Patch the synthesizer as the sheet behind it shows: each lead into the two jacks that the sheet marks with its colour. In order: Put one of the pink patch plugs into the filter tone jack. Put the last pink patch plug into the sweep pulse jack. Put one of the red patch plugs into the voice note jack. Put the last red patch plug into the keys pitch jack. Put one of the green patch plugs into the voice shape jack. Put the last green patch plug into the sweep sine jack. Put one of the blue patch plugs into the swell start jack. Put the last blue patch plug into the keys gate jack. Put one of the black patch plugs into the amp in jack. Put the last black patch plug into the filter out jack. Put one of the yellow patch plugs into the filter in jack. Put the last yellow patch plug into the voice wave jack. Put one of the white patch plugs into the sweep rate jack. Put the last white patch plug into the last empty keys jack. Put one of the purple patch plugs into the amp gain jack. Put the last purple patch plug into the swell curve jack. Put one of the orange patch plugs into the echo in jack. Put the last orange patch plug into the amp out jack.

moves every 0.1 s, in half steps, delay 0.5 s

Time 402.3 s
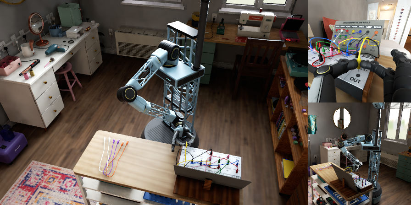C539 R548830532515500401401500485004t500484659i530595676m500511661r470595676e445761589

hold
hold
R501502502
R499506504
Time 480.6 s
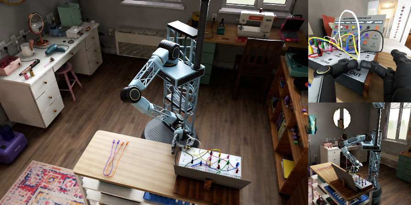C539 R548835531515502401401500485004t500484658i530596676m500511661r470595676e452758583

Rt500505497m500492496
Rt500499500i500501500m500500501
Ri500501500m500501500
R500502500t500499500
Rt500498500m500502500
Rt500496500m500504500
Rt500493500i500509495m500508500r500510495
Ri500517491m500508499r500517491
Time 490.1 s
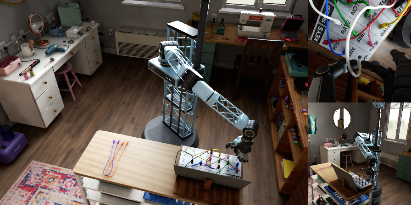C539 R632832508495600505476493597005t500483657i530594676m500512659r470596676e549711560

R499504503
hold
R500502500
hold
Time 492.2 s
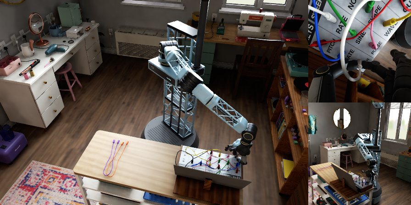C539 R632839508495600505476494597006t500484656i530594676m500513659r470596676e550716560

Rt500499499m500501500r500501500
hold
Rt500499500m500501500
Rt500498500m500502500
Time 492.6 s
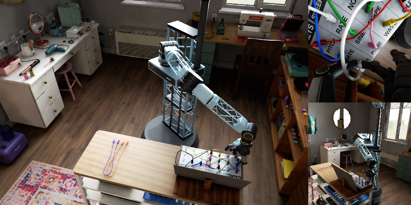C539 R632838509495600505476494597006t500484656i530594676m500513659r470595676e550715560

Rt500495501i500510495m500506500r500509495
Rt500494501i500519489m500506500r500517490
Ri500520488r500517490
Rt500499501i500519488r500516489
Ri500513491r500512491
Ri500508494r500510492
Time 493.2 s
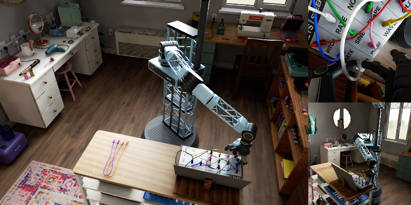C539 R632838509495600505476493597012t500481656i530595676m500516659r470596676e550715560

Ri500504497
hold
R500496500t500499500m500502500
R504488499i500502498r500501499
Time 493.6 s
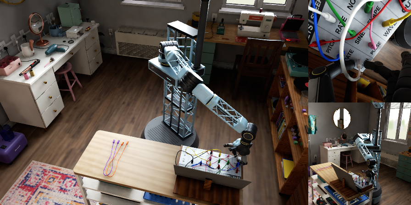C539 R632839509495600505476493597021t500476657i530618662m500521660r470616664e550715560

R506474500
R508448499
R508420499
R504394499t500499500
R496384501501498502500
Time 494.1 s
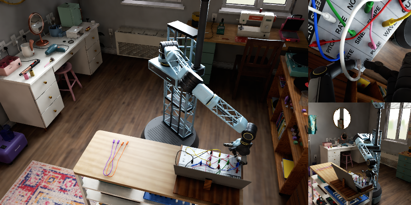C539 R632838509495600505476494597021t500477657i530623659m500521660r470624658e550715560

R473400508501494502500
R448426514500488500500
R412460521500480500500
R387484528502474499500
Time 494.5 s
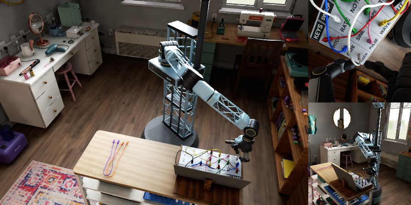C539 R634825508495600505476494597023t500476658i530623659m500523660r470625657e548705561

R377498531502472499500
R375500530502472499500
R375500532503472501500
R375500532503472501500
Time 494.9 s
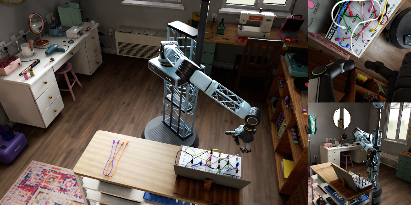C539 R629807510494600504471494596024t500475657i530623659m500523660r470625657e541694562

R375500530503472501500
R373502531503472501500
R375500530502472499500
R377500531502472499500
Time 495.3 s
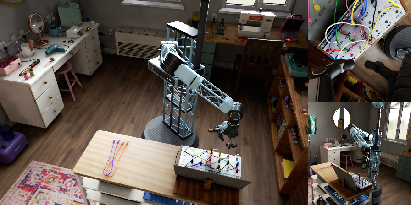C539 R604805516494600503453495588024t500475657i530623659m500523660r470625657e517683563

R377498531503474501500
R375500532503474501500
R375500530503472501500
R375500530503472501500
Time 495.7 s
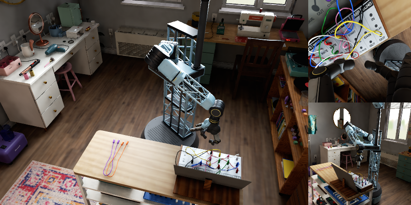C539 R577805522493600502435494576024t500475657i530623659m500523660r470625657e494676569

R375500532503472501500
R375500532501472502500
R375500530501474502500
R377500529503474501500
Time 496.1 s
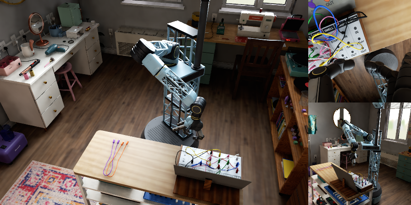C539 R550805529494600501421494561024t500475657i530623659m500523660r470625657e473671579

R377500529502472499500
R375500532500472500500
R375500532501472502500
R375500532501472502500
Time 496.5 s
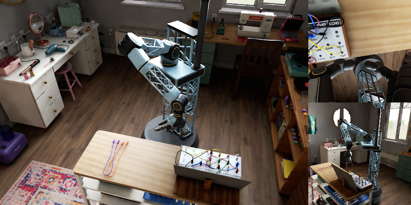C539 R524805536493600500410494542024t500475657i530623659m500523660r470625657e454668592

R377500531503474501500
R375498532503474501500
R375500530501472502500
R377502529501472502500e451512583
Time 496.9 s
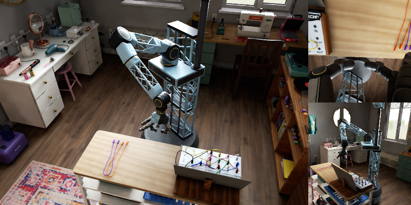C539 R494805543494600499402494520024t500475657i530623659m500523660r470625657e434665613

R379508530501472502500
R385520528501472502500
R398546524501472502500
R408572522501474502500
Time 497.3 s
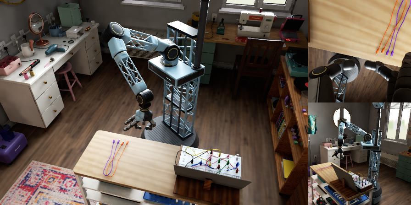C539 R467805550494600499400494499024t500475657i530623659m500523660r470625657e423665631

R418590521500474500500
R422594519501472502500
R428590517501474502500
R435580515499478503500
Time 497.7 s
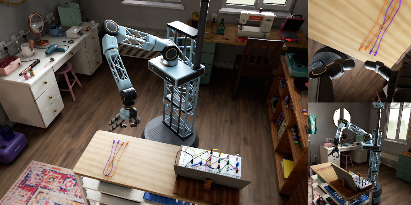C539 R445807555494600498402493481024t500475657i530623659m500523660r470625657e416669643

R457554511499484503500
R479528507
R494508500
R497502499500500500500
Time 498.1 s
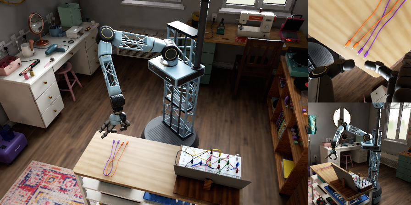C539 R424827560494600498409494458024t500475657i530623659m500523660r470625657e406686649

R500500500
hold
hold
hold
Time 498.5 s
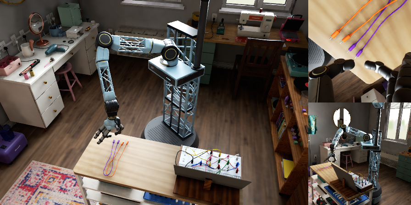C539 R416837563494600497414493450024t500475657i530623659m500523660r470625657e404692650

R500506500
R502516499
R502534499500498500500e494528496
R502548499
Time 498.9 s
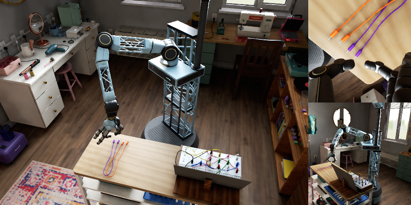C539 R416837563494600497414494450024t500475657i530623659m500523660r470625657e404692650

R500548500
R501540497
R502532499498498501500
R501524502
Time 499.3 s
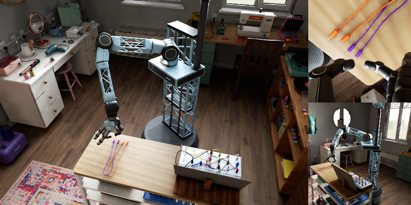C539 R416840562494600497414493450024t500475657i530623659m500523660r470625657e404693650

R500514500
R499506498
hold
Rt500500501
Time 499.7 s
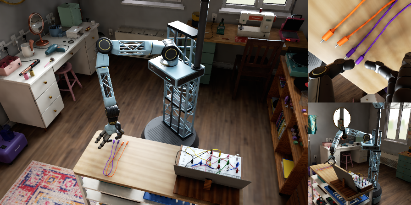C539 R416850562494600497414493449024t500475657i530623659m500523660r470625657e403702647

R500500500t500503500i500502498m500497500
Rt500505500m500496500
Rm500496500
Rt500504500m500496500
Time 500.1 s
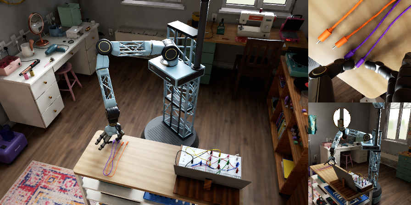C539 R416852562494600496414493449024t500475657i530623659m500523660r470625657e403703647

Rm500496500
Rt500503500m500496500
Rt500503500m500495500
Rt500500499m500499499
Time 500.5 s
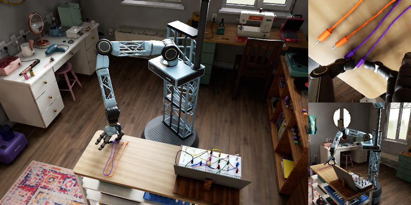C539 R416852562494600496415493449018t500478657i530622659m500520660r470625657e403703647

Rt500502498i500499500m500495497r500495504
Rt500505496i500496503m500490494r500493506
R500496500t500503498i500494504m500494497r500492506
R500488500t500505499i500497503m500494498r500492506
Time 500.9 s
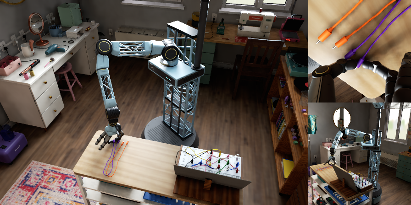C539 R416852562494600496415493449012t500481658i530622659m500516660r470625657e403703647

R500472500t500505499i500499501m500494498r500492506
R500452500t500506498i500499500m500492497r500492505
R501448502t500507497i500498501m500490495r500492505
R501462502t500507497i500497502m500489495r500492505
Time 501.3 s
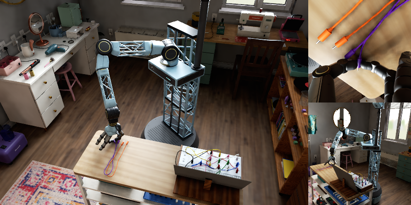C539 R416852562494600496414493449006t500483656i530616665m500512658r470620661e403704647

R500482500t500508496i500493504m500488494r500493504
R500492500i500493505r500493504
Ri500494504m500487493r500492504
R500500500
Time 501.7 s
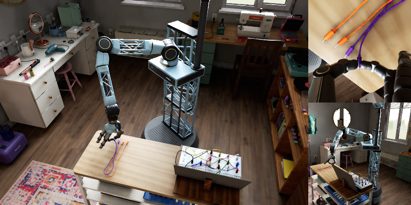C539 R416844562494600496414493449005t500484657i530611668m500512659r470609668e404697649

Rt500508496i500501499r500495503
Ri500501499
R500498500t500510494m500485491r500499501
R500492494t500512493i500499500m500482489r500502499
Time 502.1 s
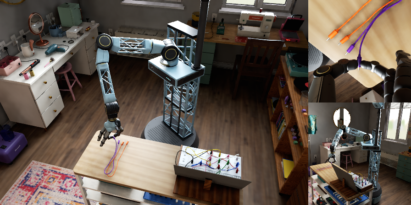C539 R416841562494600496414493449004t500484657i530606672m500512660r470601673e404695649

R499482485m500481489r500504498
R496458465t500513492m500481488r500505497e507486489
R494432447i500498501m500480487e511478483
R495414432t500514492m500479487e515468478
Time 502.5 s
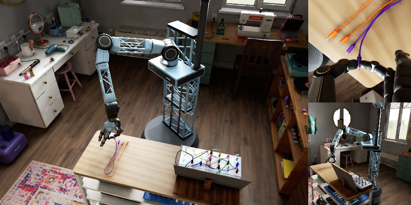C539 R416841562494600496414493449004t500484658i530604672m500512660r470596676e404695649

R494408424e517472471
R493406422t500515491i500498501m500478486
R493406422i500498501m500477485r500499501
R493404422
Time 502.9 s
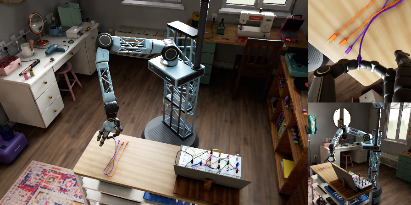C539 R416835557494600496414493449004t500484658i530603672m500512660r470599674e405693648

R493404422502500499500t500515490i500498501m500476484r500498501
R493406422t500516489i500497501m500475483r500497501
R493406422
R493404422500500500500t500517489i500497501m500474482r500498501
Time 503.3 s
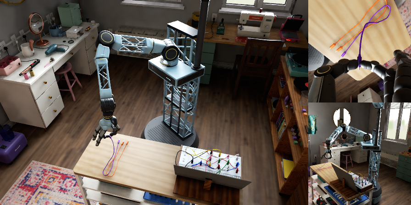C539 R414815541494600496414493449004t500485658i530601673m500512660r470601673e408687643

R492404424
R493404432501500497500i500498501m500473481r500498501
R495400444
R500392470
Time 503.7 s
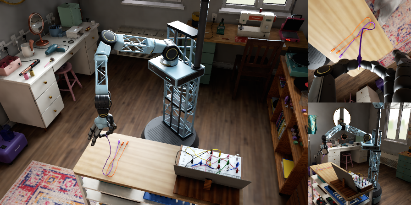C539 R413795524495600497414494449004t500485658i530598675m500512660r470598675e413682634

R503386497500500500500
R504380516
R504380522501500497500
R506380521
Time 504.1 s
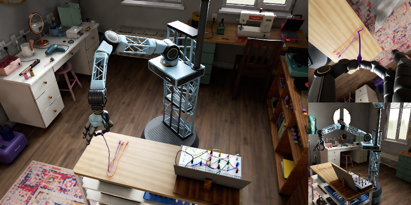C539 R411774509497600498414496449004t500485658i530596676m500512660r470596675e420680624

R507380521
R506380523502500499500
R506380523503502497500
R506380523
